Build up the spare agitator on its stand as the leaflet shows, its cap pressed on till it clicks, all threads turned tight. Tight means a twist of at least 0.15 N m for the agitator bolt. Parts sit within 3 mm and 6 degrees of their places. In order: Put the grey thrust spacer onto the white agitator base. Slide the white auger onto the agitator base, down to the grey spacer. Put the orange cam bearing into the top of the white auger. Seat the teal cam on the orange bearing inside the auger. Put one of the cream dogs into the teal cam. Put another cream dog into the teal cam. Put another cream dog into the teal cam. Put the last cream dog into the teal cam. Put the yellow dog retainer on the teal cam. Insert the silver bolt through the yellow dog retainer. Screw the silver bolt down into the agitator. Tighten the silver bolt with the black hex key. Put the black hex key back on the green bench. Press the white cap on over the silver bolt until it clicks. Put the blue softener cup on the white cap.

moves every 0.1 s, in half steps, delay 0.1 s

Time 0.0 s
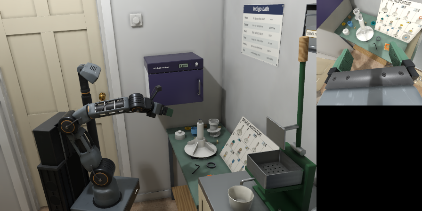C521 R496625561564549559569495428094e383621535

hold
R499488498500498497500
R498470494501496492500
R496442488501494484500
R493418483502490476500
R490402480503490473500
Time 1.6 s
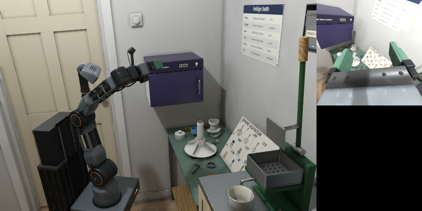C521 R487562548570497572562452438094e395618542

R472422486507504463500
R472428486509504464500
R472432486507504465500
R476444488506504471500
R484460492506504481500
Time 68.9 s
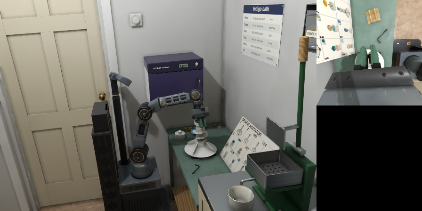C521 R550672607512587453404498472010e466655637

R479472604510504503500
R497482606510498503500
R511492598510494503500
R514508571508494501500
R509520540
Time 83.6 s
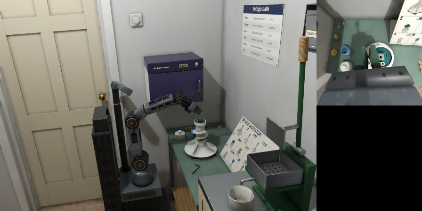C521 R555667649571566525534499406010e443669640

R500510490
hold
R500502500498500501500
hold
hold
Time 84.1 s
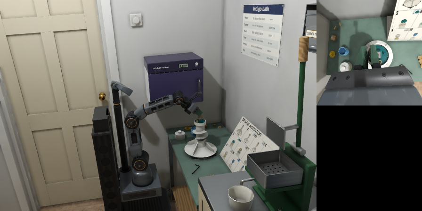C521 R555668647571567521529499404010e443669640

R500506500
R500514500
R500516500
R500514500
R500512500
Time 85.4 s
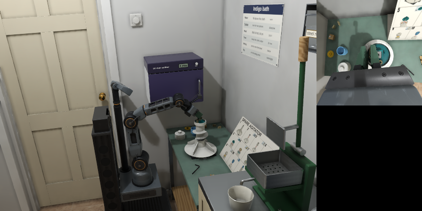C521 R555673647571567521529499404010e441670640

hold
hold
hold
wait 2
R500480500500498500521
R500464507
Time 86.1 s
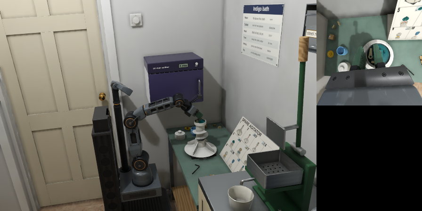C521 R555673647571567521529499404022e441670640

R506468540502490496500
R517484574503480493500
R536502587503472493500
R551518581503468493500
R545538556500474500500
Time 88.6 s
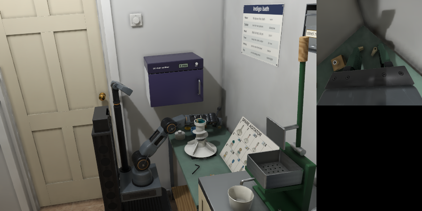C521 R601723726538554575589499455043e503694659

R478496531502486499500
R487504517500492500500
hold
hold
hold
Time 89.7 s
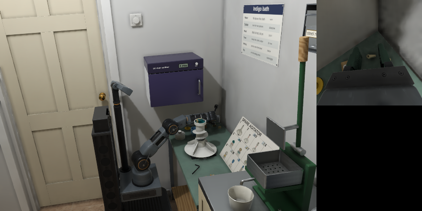C521 R597724735528553580594500467043e505697662

R502528506
R502524503
hold
R500504500
hold
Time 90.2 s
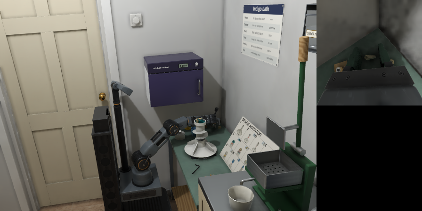C521 R597729736528553580595499468043e506699663

hold
R500500500500500500479
hold
hold
hold
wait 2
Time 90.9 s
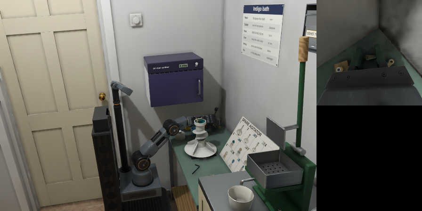C521 R597729736528553580595499468029e506699663

hold
R500500500500500500492
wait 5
R500480500
R502460496500502500500
R513436481498510501500
R524432465497518502500
R531456448496526501500
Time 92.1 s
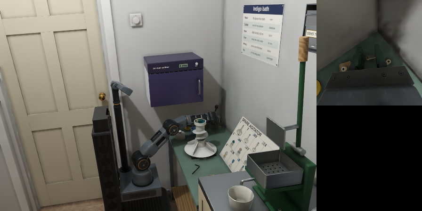C521 R598722735530553579594500465029e506698663

R530492436497534500500
R520520432498538501500
R502530427498536501500
R478510422497532502500
R457476417495528504500
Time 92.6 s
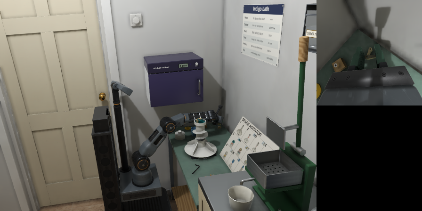C521 R604720719550555567580500440029e499690657

R447450420494522505500
R447444423494518505500
R446438428495516506500
R445434431495514506500
R445432434495514506500
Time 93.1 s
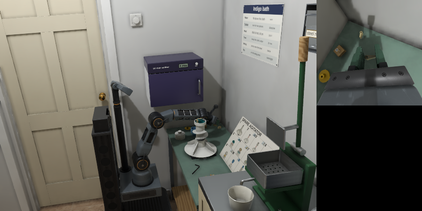C521 R591709698561559553566499425029e479676648

R446430435495514506500
R446430435496512505500
R446428435496512505500
R448428434496512505500
R450426435497512502500
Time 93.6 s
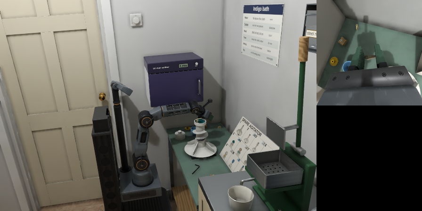C521 R576691681564563544557500418029e463670642

R455424434500512500500
R462420437502512496500
R484426447508514487500
R500434456509516479500
R496454444507524483500
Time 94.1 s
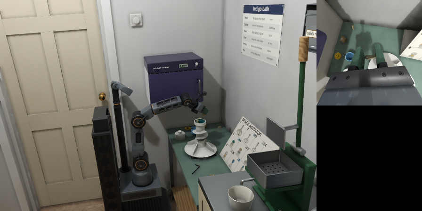C521 R566671664571560537547500412029e452669640

R482470427503532490500
R477490418502536496500
R481504422499534498500
R488516442500524500500
R493522466500514500500
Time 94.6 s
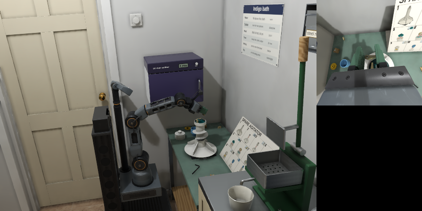C521 R563665646583552518522499402029e443669640

R497516482
hold
hold
hold
hold
R501508502
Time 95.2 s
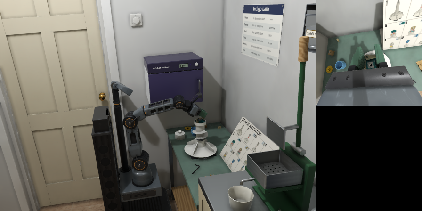C521 R562668641584552513516499401029e440670640

R501516502
R500516500
R500514500
R500512500498502501500
R500510500
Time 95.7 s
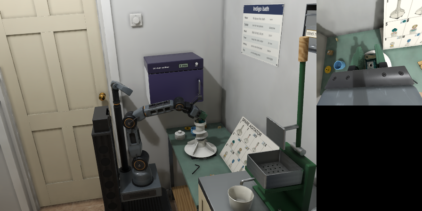C521 R562671641584552513516499401029e439670640

R500504500500500500500
hold
hold
R500500500500500500512
hold
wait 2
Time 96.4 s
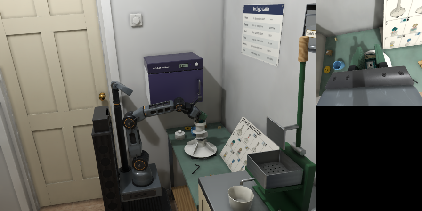C521 R562672641584553512515499401029e439670640

hold
hold
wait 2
R500480500500500500503
R502464506500498500500
R519464530500490500500
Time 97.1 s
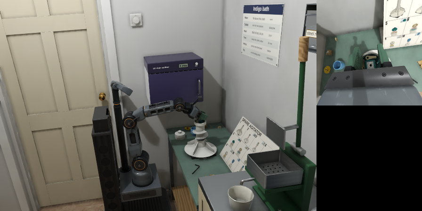C521 R562671641584552513515499401041e440670640

R538478559500480500500
R547502582500476503500
R542524588499474506500
R521538581497476507500
R505544568497480507500
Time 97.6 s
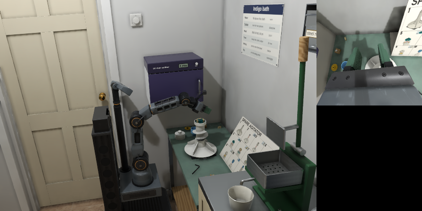C521 R570668657580555526531499405044e451669640

R516556560499488506500
R545572556501492502500
R560578555
R561576554500496497500
R560576553500496497500
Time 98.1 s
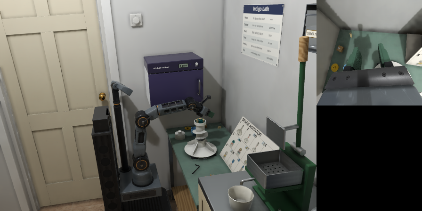C521 R578684674575557534541499409044e460670641

R562578552503496498500
R563576553
R561574554500498497500
R561574557500496497500
R561574557502496496500
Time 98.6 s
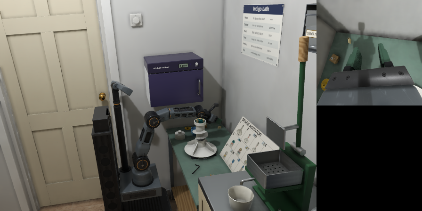C521 R595704688575556536544499410044e476674647

R559572561502494499500
R554566567502492499500
R539550581500488500500
R520526592498484501500
R496492594502486499500
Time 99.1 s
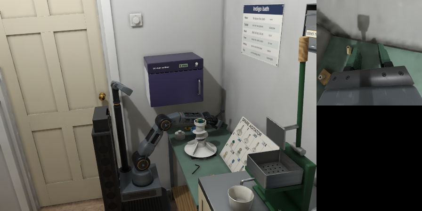C521 R609722706572555541550500413044e494685656

R483472586505492496500
R481476563504496495500
R488498538502500496500
R495506516
R496504505502500499500
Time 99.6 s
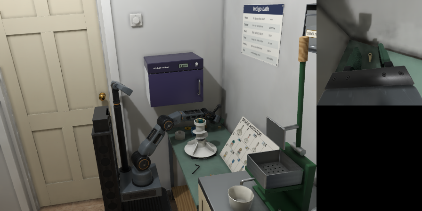C521 R606719725570553547556500417044e496689663

hold
hold
R508512504500500500480
R515526507
R516536508
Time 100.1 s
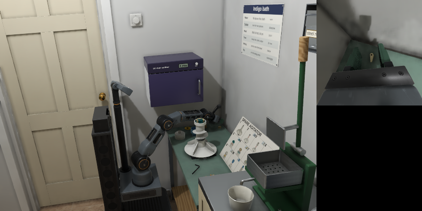C521 R606721725571552547556500417044e496689663

R509532506
R505528504
R501522502
R500514500
hold
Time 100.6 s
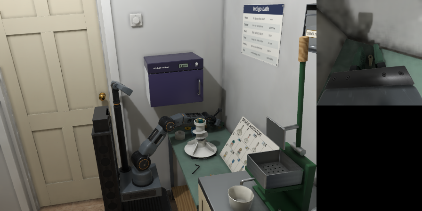C521 R609729727571552547556500417024e499692665

hold
hold
R500500500500500500483
hold
hold
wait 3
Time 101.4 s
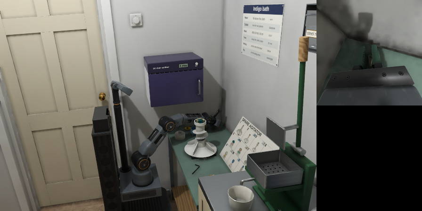C521 R609729727571552547556500417011e499692665

hold
hold
R502498499500500500495
hold
R500500500
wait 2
R500480497
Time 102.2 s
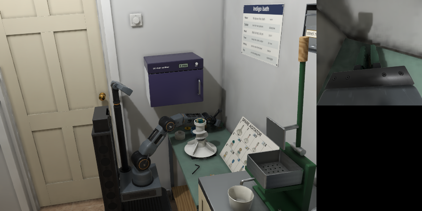C521 R609729727571552547556500417010e499693665

R502460489500502500500
R505446459500506500500
R508448430498508501500
R509456407498510501500
R507470397500512503500
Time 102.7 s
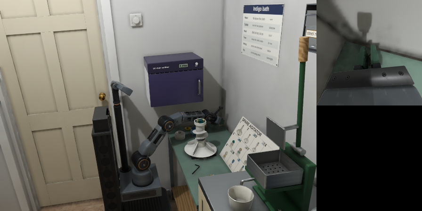C521 R610720719572553545553500415010e497689661

R491468398500512503500
R473456404498512501500
R454446415497510502500
R443442425498508504500
R436436435498506504500
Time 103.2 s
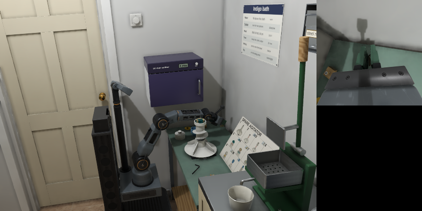C521 R605709694576554537544500410010e487680651

R432434440498506504500
R430434447498504504500
R428434451498504504500
R426432452498504504500
R423432455498504504500
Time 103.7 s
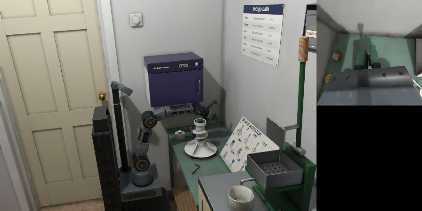C521 R587692678576557533540500408010e468671644

R422430457498504504500
R425430458
R425430458500502503500
R425428458500502503500
R425426458498502504500
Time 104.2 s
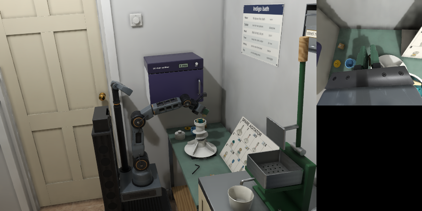C521 R567674666575559530537500407010e450669640

R428426458
R429424460
R433420462
R441416463500498500500
R457416467502494499500
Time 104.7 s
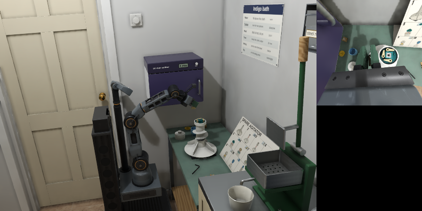C521 R548654656575560529537500407010e440670639

R503446473502486496500
R552484483503482493500
R582526500502486496500
R584546518
R580548536498502504500
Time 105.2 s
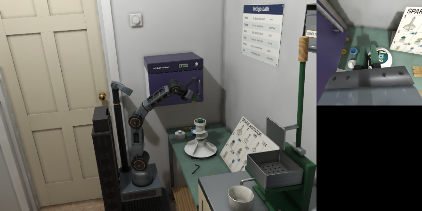C521 R552644650573557538546500411010e451669639

R572538542496508508500
R558526532496508505500
R543518516500506503500
R524508502
hold
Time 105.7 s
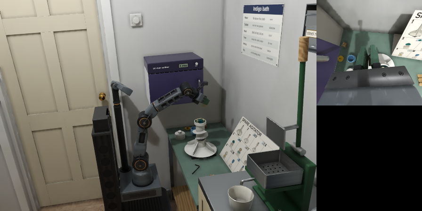C521 R569653658572561533543500409010e463670640

hold
hold
hold
R500510500e500510500
R500526500e500526500
R500542500e498538501
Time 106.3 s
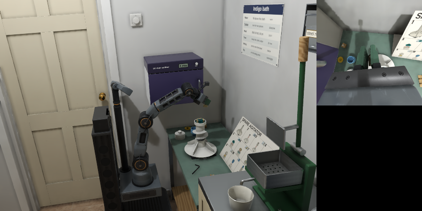C521 R570654658572561533542500409010e464671640

R500550500e493542500
R500552500e493542500
R500546500e497542500
R498538501e503544500
R500524500e510540500
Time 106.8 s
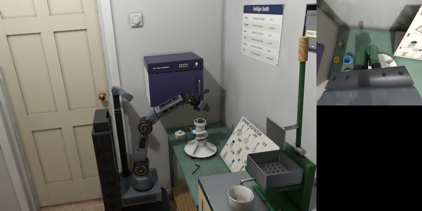C521 R570667658572561533542500409010e463682640

R500508500
hold
hold
hold
hold
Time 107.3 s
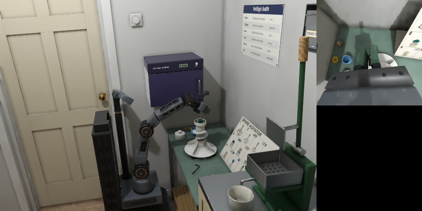C521 R570670658572561533542500409010e465687640

R495488489499502498500
R487474472500506497500
R475466449503508493500
R465472431505510489500
R457484423505512489500
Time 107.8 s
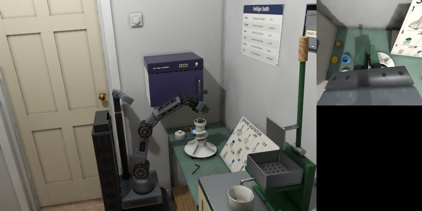C521 R566665651575558531538500408010e463687639

R456502426503512490500
R470518448501508494500
R484526475500504497500
R497522492
hold
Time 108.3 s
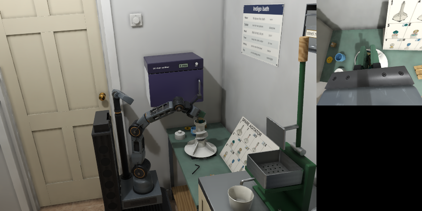C521 R559667637581552527532500405010e449685640

hold
hold
R501508502
R501514502
R501514502
R500512500
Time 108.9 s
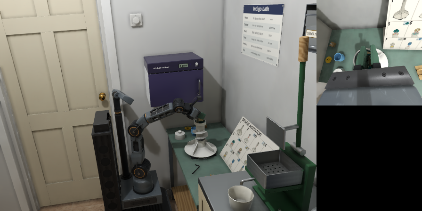C521 R559670637581552527532500405010e447685640

R500512500500498500500
R500510500
hold
hold
hold
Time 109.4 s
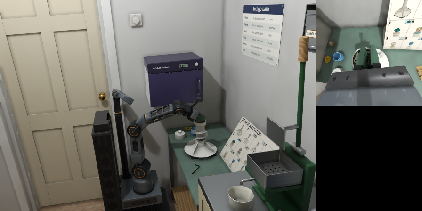C521 R559672637581552527532500405010e446685640

R500500500500500500512
hold
hold
hold
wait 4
R500480500500500500515
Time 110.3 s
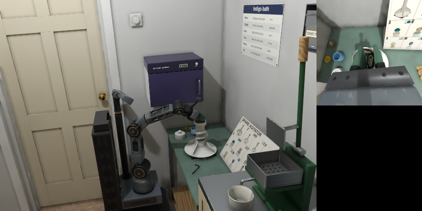C521 R559672637581552527532500405022e446685640

R497462507
R484462536500492500500
R472472570498484501500
R462492591498478501500
R460520598500474503500
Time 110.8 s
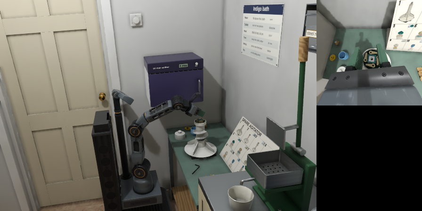C521 R556665645579553531538499407037e447685640

R461548593501472502500
R464570580500470500500
R469586567500468500500
R473596559501468502500
R477600554503470500500
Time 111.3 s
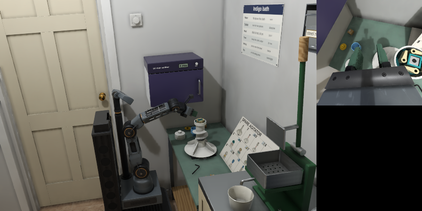C521 R546678667568553550560499420037e435687639

R480598554502470499500
R481588563502468499500
R482576577500466500500
R482562592498468501500
R485550602497468502500
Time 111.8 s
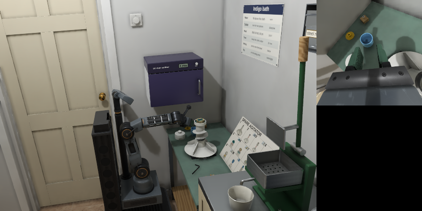C521 R541702684552552567580499439037e432687637

R488542607495468504500
R491536607492468506500
R497532608489468505500
R506528607486468505500
R514530601485468506500
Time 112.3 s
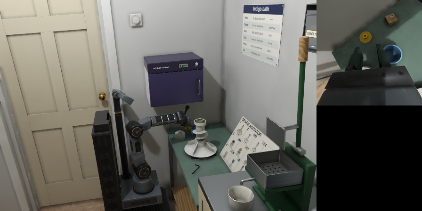C521 R537714711529559576594499465037e447685638

R520532589484472505500
R517532562490480503500
R510528535494488502500
R505516514
R502506506
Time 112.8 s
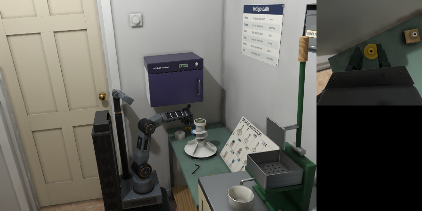C521 R541722731511568573599500486037e465687649

hold
hold
R502514506
R502528513
R502536516
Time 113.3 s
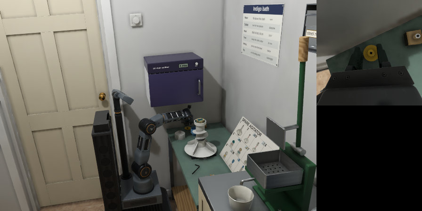C521 R541724733510568573599500486037e465688650

R501534512
R502530506
R501522502
R500512500
hold
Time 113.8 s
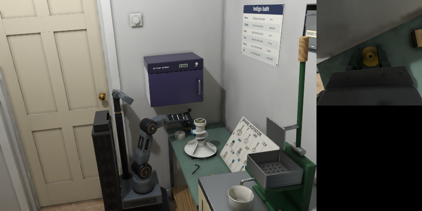C521 R542732735510568573599500486037e467688652

hold
R500500500499500498476
hold
R500500500500500500500
hold
hold
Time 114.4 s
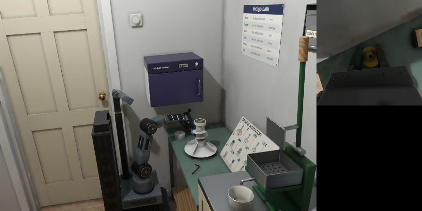C521 R541732735511568572599499486029e467688652

hold
hold
R500498500500500500492
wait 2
R500500500
R500498500
